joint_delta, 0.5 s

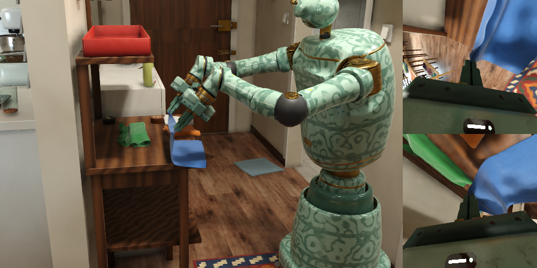R joints 86 32 -67 99 73 -91 -153, 668 -119 905, 63 16 -76, -71 51 -48, 2. L joints 93 28 -76 97 74 -95 5, 671 103 908, 65 -6 -76, -76 -1 -65, 2. Torso joints 199. Base. Camera 848 1419 1324, -18 -93 -31, -98 19 0

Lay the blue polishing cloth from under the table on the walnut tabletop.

R495508486546468480525498 L488519499532469517494498 B500500500
